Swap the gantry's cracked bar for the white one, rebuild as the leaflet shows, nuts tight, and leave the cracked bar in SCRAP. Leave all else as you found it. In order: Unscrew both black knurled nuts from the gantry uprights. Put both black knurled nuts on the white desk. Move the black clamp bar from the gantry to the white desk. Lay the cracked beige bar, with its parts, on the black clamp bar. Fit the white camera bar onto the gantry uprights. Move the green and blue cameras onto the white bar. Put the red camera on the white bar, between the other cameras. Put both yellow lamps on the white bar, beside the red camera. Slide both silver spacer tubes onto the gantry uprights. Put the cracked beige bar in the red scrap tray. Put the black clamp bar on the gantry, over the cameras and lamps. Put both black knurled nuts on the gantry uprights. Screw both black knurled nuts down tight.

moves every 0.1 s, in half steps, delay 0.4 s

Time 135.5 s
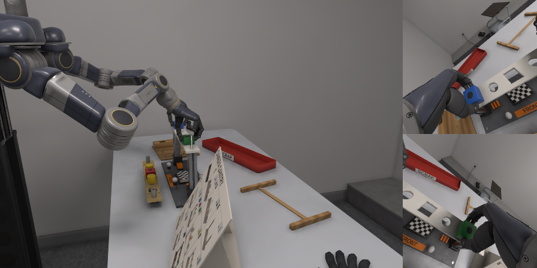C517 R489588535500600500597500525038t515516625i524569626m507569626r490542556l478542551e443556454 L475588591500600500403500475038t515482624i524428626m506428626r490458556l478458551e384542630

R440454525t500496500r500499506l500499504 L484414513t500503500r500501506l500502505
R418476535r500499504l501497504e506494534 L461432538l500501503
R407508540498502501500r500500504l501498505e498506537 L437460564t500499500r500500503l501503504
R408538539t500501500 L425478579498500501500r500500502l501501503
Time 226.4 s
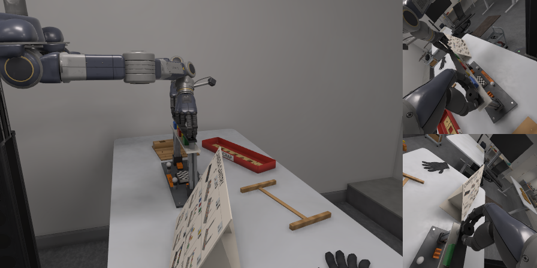C517 R492579520500600500508500400028t515524624i524567626m506568625r490543556l478542551e456518479 L470579605501600499492501600027t515474624i524433625m506432625r490457556l478458551e396528626

hold
Rt503513497i499492498m500494498
Rt502511498i499494499m500495499 Lt500487497i499505499m500507498
R498494497499498498500t501504500i500498500m500498500 L498496497500498500500t500496499i500502499m500503499
R498494497499492498500t500499500i500501500m500501500 L498496497500492500500t500501500i500499500m500499500
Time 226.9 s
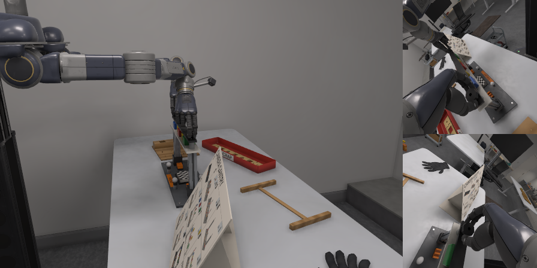C517 R492579520500600500508500400028t515524624i524567626m506568625r490543556l478542551e456517478 L470579605500600499492501600027t515474624i524433625m506432625r490457556l478458551e395528626

R498496497500476500500t500498500i500502500m500502500 L498498497500476500500t500502500i500498500m500498500
R497496495501458502500t500497499i500503499m500504499e506484472 L498498497502458499500t500503500i500496500m500497500
R498498497500432500500t500496500i500504500m500505500 L496498498502430499500t500504500i500495500m500496500
R498500497500410500500t500494500i500508500m500506500r500498504l501498502e507470438 L496498498500408500500t500506500i500492500m500494500r500502504l501502502
